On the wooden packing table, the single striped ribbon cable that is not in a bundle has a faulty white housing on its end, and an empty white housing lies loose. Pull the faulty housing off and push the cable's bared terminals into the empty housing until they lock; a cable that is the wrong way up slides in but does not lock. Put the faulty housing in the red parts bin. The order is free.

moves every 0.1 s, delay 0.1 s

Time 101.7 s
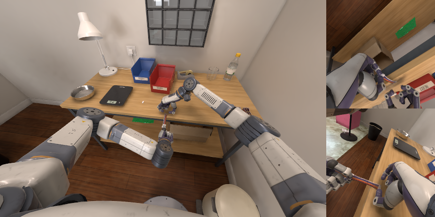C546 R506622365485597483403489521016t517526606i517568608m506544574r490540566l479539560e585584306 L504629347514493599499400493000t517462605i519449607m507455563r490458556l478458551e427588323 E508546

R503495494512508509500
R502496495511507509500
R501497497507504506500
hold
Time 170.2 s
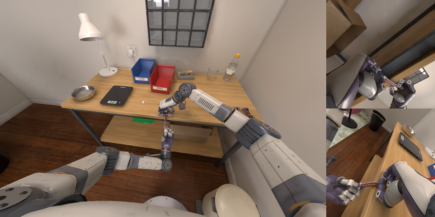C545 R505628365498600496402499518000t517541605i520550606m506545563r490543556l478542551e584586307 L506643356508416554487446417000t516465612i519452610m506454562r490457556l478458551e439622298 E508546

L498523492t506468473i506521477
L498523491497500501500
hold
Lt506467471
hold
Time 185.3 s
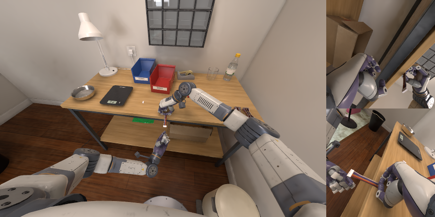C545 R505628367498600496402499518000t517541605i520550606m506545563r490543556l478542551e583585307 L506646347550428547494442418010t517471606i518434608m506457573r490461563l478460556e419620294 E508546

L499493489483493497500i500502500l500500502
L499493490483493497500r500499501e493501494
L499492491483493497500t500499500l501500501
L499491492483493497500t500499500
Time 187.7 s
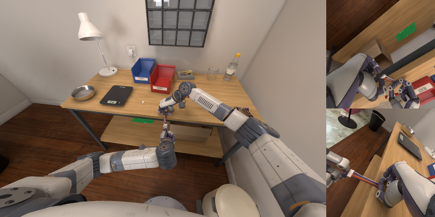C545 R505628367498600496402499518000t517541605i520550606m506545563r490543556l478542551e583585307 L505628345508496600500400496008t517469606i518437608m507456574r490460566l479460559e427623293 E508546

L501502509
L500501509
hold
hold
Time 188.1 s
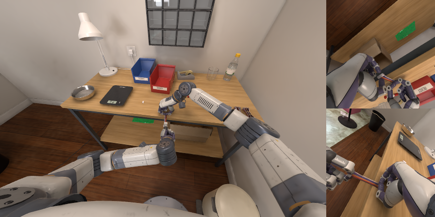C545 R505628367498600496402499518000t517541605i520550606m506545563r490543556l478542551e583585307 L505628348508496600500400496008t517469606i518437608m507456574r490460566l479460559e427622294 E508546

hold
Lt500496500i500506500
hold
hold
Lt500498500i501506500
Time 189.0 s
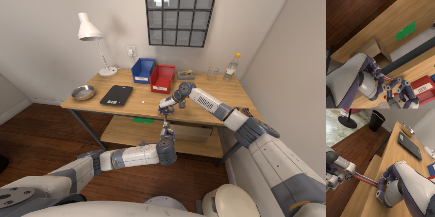C545 R505628367498600496402499518000t517541605i520550606m506545563r490543556l478542551e583585307 L505628349508496600499400496000t517465607i519447609m507456574r490460566l479460559e427622295 E508546

Lt503480488i504516487m500500497r500500497
Lt503478485i504519484m500500497l500500497
Lt503480486m500500497r500500497
Lt503479486i505520484m500500497r500500497l501499498
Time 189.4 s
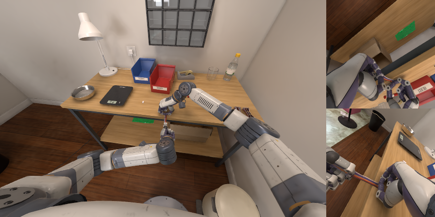C545 R505628366498600496402499518000t517541605i520550606m506545563r490543556l478542551e583585307 L505628349508496600500400496000t518462605i519449607m507456571r490460563l479460557e427622295 E508546

Lt503479486m500500497l501499498
Lm500500497r500500497l501499498
hold
Lm500500497r500499497l500500498
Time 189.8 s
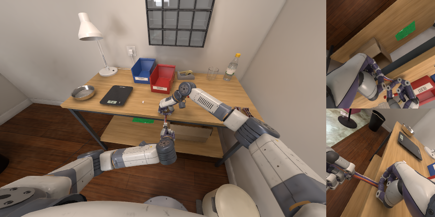C545 R505628367498600496402499518000t517541605i520550606m506545563r490543556l478542551e583585307 L505628349508496600499400496000t518462605i519449607m507456567r490460560l479459554e427622295 E508546

L498502502500503500500
L496502503501506500500m500500497r500499498l500500498
L496506503507505499500
L498510504515502498500
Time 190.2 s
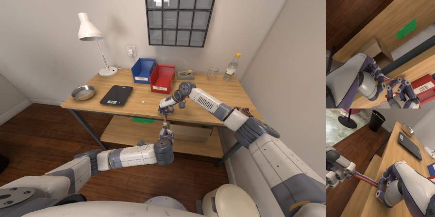C545 R505628367498600496402499518000t517541605i520550606m506545563r490543556l478542551e583585307 L505628349513494599499400494000t518462605i519449607m507456564r490459557l479459552e424621295 E508546

L500513505520500498500m500499499r499499499l500499499
L500512506521500498500
L501512507521500497500
L501511507520501497500
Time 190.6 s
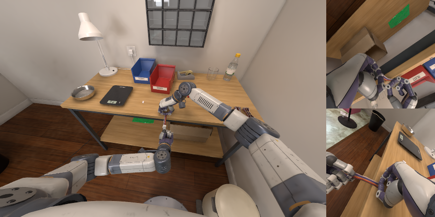C545 R505628367498600496402499518000t517541605i520550606m506545563r490543556l478542551e583585307 L504631350513468594496405468000t518462605i519449607m507455563r490458556l478458551e421622291 E508546

L502511508520501497500e504502499
L502511509520500498500e508502502
L502510510520500498500
L502509510520500497500
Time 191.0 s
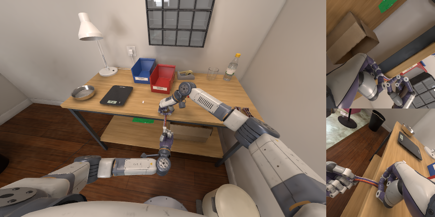C545 R505628367498600496402499518000t517541605i520550606m506545563r490543556l478542551e583585307 L505634351511445582492417445000t518462605i519449607m507455563r490458556l478458551e423624290 E508546

L502508510520500497500
L502508510520500497500
L502507511520500497500
L502507512520500497500
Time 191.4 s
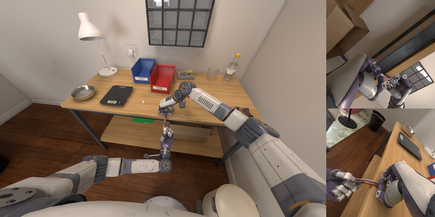C545 R505628367498600496402499518000t517541605i520550606m506545563r490543556l478542551e583585307 L505636354508420560489440421000t518462605i519449607m507455563r490458556l478458551e430625291 E508546

L502506512520500498500
L502506511518500498500
L501505508511500498500
L501505504504500499500
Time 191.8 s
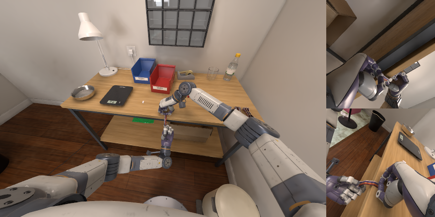C545 R505628367498600495402499518000t517541605i520550606m506545563r490543556l478542551e583585307 L506637356505407536487463408000t518462605i519449607m507455563r490458556l478458551e441626293 E508546

L500507501
L500509499
L500511498
L500513497i505521481r500499499
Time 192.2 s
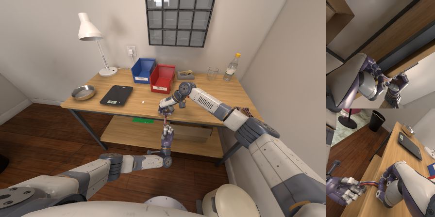C545 R505628367498600495402499518000t517541605i520550606m506545563r490543556l478542551e583585307 L506638357505406534486466407000t518462606i519449608m507455563r490458556l478458551e445626293 E508546

hold
hold
L500510498
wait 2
L500516496
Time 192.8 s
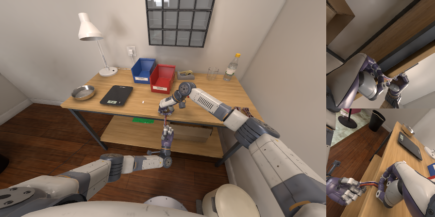C545 R505628367498600496402499518000t517541605i520550606m506545563r490543556l478542551e583585307 L506639357505406534486466407000t518462606i519449609m507455563r490457556l478458551e446626293 E508546

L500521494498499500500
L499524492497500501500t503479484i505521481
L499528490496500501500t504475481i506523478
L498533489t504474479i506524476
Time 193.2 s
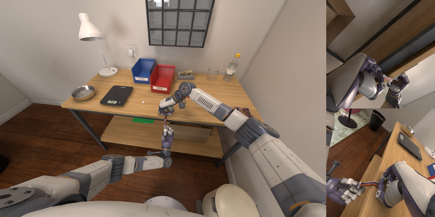C545 R505628367498600496402499518000t517541605i520550606m506545563r490543556l478542551e583585307 L506641357505406534487466407000t518462608i519449611m507455563r490457556l478458551e447627292 E508546

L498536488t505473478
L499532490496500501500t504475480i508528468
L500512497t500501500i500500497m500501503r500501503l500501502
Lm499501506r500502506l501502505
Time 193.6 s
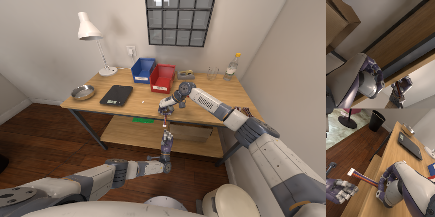C546 R505628366498600495402499518000t517541605i520550606m506545563r490543556l478542551e583585306 L506649352506407536487463408000t517457606i519450609m507455563r490457556l478458551e451629288 E508546

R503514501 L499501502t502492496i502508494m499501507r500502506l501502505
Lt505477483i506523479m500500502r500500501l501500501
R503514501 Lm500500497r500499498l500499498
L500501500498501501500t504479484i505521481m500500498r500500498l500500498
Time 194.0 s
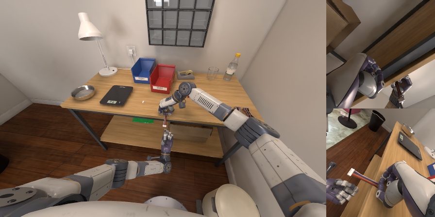C545 R505628367498600496402499518000t517541605i520550606m506545563r490543556l478542551e583585307 L505649352505407537487463408000t517457606i519449608m506456568r490459561l479460555e451629288 E508546

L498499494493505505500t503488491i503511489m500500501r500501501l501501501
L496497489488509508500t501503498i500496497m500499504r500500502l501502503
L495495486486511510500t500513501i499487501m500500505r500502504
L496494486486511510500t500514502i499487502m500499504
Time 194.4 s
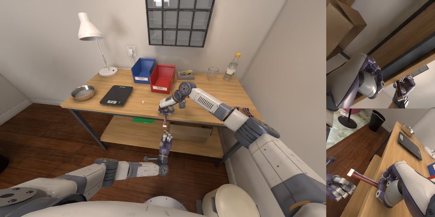C545 R505628367498600496402499518000t517541605i520550606m506545563r490543556l478542551e583585307 L505649350513411544484454413000t517457604i519448607m506456568r490459561l479461555e440628288 E508546

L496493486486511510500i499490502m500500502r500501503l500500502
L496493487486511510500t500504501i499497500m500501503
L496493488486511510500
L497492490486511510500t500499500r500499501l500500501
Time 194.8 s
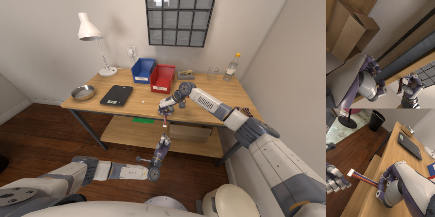C545 R505628367498600496402499518000t517541605i520550606m506545563r490543556l478542551e583585307 L504646344535427559479433429009t517470606i518435608m506456573r490461564l479461558e419623289 E508546

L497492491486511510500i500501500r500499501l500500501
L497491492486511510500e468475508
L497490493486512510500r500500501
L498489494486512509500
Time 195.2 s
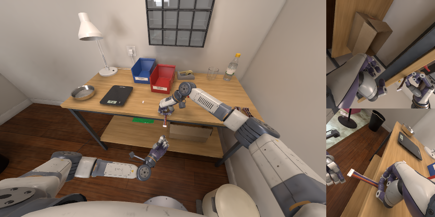C545 R505628367498600496402499518000t517541605i520550606m506545563r490543556l478542551e583585307 L503642340553445565480418447008t517470606i518436608m506457574r490460566l479461559e405615290 E508546

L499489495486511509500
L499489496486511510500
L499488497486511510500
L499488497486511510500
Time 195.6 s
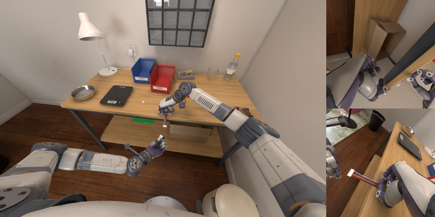C545 R505628367498600496402499518000t517541605i520550606m506545563r490543556l478542551e583585307 L503639337567464564484408465008t517469606i518436608m506457574r490460566l479461559e395603294 E508546

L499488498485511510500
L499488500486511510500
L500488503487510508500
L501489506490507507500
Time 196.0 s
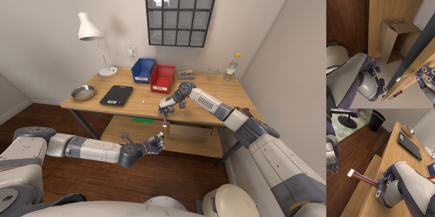C545 R505628367498600496402499518000t517541605i520550606m506545563r490543556l478542551e583585307 L503634335580486558494401485008t517469606i518436608m506457574r490460566l479461559e390588301 E508546

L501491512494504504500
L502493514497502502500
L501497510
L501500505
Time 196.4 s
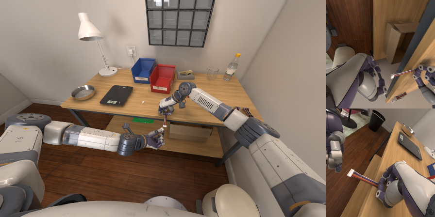C545 R505628367498600496402499518000t517541605i520550606m506545563r490543556l478542551e583585307 L504630338585496553499400495008t517469606i518436608m506457574r490460566l479461559e389578307 E508546

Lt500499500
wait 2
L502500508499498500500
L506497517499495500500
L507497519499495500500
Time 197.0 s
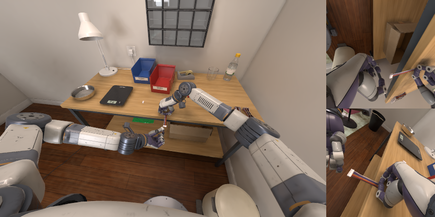C545 R505628367498600496402499518000t517541605i520550606m506545563r490543556l478542551e583585307 L504629339584497553499400495007t517469606i518436608m506457574r490460566l479461559e390577308 E508546

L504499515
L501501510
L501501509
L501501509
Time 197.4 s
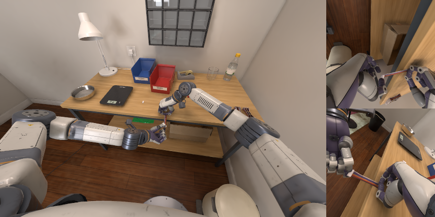C545 R505628367498600496402499518000t517541605i520550606m506545563r490543556l478542551e583585307 L506628345582497557499400496007t517469606i518436608m506457574r490460566l479461559e393577310 E508546

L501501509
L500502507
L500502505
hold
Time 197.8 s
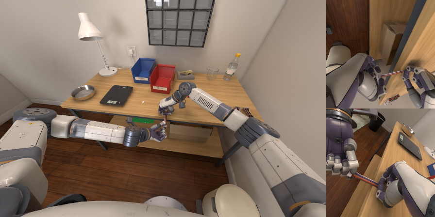C545 R505628367498600496402499518000t517541605i520550606m506545563r490543556l478542551e583585307 L506628348582497557499400496007t517469606i518436608m506457574r490460566l479461559e394576311 E508546

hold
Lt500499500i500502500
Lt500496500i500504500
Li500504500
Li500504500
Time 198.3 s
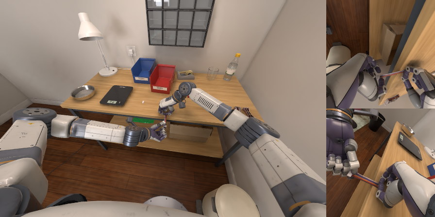C545 R505628367498600496402499518000t517541605i520550606m506545563r490543556l478542551e583585307 L506628348582497557499400496005t517467606i518438608m506457574r490460566l479461559e394576311 E508546

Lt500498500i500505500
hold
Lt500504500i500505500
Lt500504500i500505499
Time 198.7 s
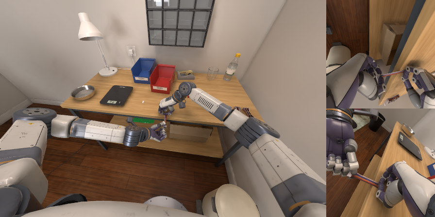C545 R505628367498600496402499518000t517541605i520550606m506545563r490543556l478542551e583585307 L506628348582497557499400496000t517464606i518443608m506457574r490460566l479461559e394576311 E508546

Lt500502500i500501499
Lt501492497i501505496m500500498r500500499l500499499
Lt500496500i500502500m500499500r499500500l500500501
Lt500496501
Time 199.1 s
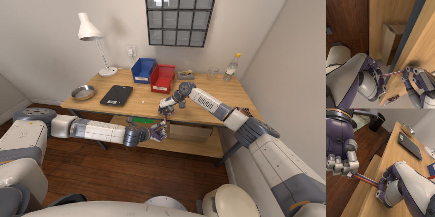C545 R505628367498600496402499518000t517541605i520550606m506545563r490543556l478542551e583585307 L506628348582497557499400496000t517465606i519446607m506457574r490460566l479461559e394576311 E508546

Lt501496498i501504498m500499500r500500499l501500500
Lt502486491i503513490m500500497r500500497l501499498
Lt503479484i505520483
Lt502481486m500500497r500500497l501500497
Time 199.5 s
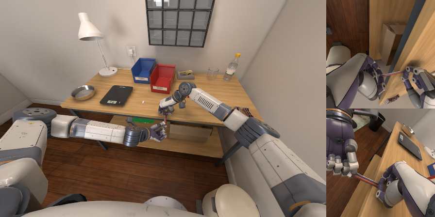C545 R505628367498600496402499518000t517541605i520550606m506545563r490543556l478542551e583585307 L506628348582497557499400496000t518462606i519448607m507456573r490460565l479461559e394576311 E508546

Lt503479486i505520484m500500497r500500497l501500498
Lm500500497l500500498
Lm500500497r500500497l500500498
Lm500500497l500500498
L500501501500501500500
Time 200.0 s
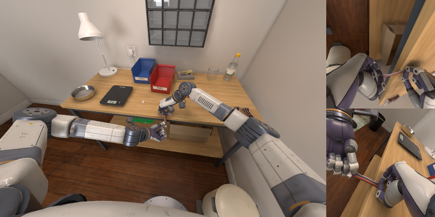C545 R505628366498600496402499518000t517541605i520550606m506545563r490543556l478542551e583585307 L506628348582497557500400496000t518461605i519448607m507456568r490460561l479460555e394576311 E508546

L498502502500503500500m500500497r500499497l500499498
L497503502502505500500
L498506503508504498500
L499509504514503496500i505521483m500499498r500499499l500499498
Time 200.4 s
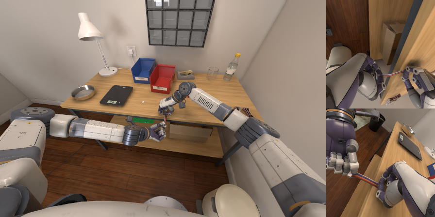C545 R505628366498600496402499518000t517541605i520550606m506545563r490543556l478542551e583585307 L506628348584497554499400495000t518461606i519448607m507456565r490460558l478460553e393575311 E508546

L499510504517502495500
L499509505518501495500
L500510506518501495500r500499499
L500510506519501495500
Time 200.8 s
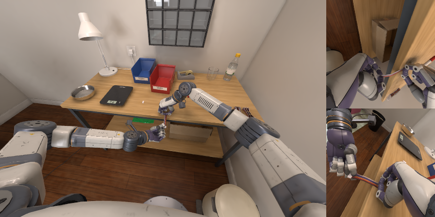C545 R505628367498600496402499518000t517541605i520550606m506545563r490543556l478542551e583585307 L506630349585481548493404473000t518461606i519449608m507455563r490459557l478459551e391586304 E508546

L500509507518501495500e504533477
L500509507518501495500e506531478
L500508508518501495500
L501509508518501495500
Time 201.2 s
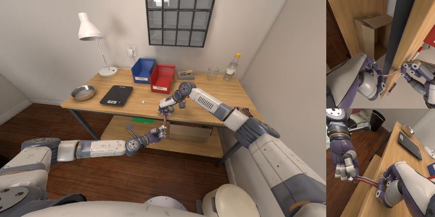C545 R505628367498600496402499518000t517541605i520550606m506545563r490543556l478542551e583585307 L506632350585466541488413452000t517461606i519449608m507455563r490458556l478459551e392600295 E508546

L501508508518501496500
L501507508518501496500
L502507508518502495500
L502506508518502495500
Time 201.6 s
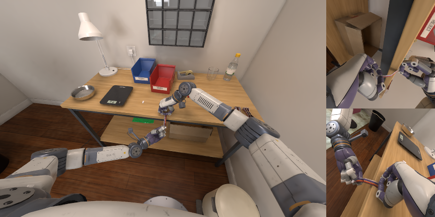C545 R505628367498600496402499518000t517541605i520550606m506545563r490543556l478542551e583585307 L506635352582450528482431430000t517461606i519449608m507455563r490458556l478459551e397608291 E508546

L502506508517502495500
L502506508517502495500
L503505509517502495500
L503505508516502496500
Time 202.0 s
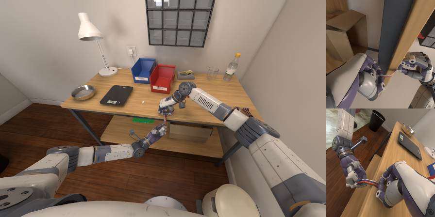C545 R505628367498600496402499518000t517541605i520550606m506545563r490543556l478542551e583585307 L506636354579441514477449417000t517462606i519449608m507455563r490458556l478459551e405611295 E508546

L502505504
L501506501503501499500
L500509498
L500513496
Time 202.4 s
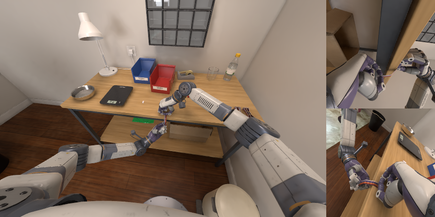C545 R505628366498600496402499518000t517541605i520550606m506545563r490543556l478542551e583585307 L507638355577436501474467410000t517462606i519449608m507455563r490458556l478459551e411613297 E508546

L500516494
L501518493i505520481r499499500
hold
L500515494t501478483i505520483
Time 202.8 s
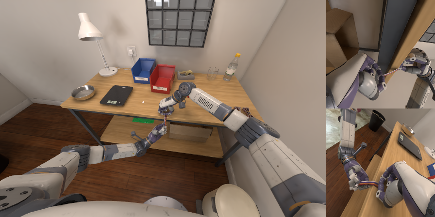C545 R505628367498600496402499518000t517541605i520550606m506545563r490543556l478542551e583585307 L507639355576435501473468409000t520462607i519449608m507455563r490458556l478459551e412614297 E508546

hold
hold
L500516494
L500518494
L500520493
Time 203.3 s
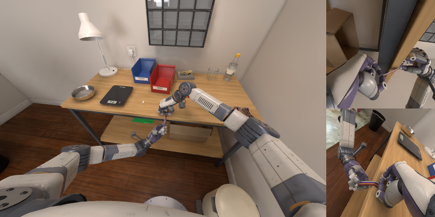C545 R505628367498600496402499518000t517541605i520550606m506545563r490543556l478542551e583585307 L507639355576435500473468409000t521462607i519449608m507455563r489457556l478459551e413614297 E508546

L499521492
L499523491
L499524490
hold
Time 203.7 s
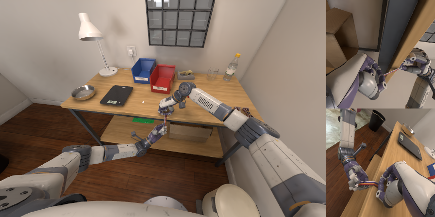C545 R505628367498600496402499518000t517541605i520550606m506545563r490543556l478542551e583585307 L507640355576435500473469409000t521462607i519448609m507455563r489457556l478459551e413615297 E508546

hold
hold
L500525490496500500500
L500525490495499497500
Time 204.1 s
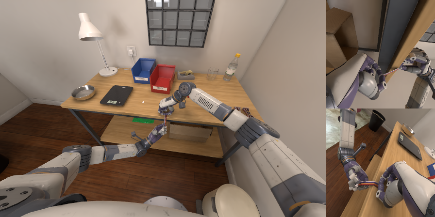C545 R505628367498600496402499518000t517541605i520550606m506545563r490543556l478542551e583585307 L507640355576435500473469409000t521462608i519448609m507455563r489457556l478459551e413615297 E508546

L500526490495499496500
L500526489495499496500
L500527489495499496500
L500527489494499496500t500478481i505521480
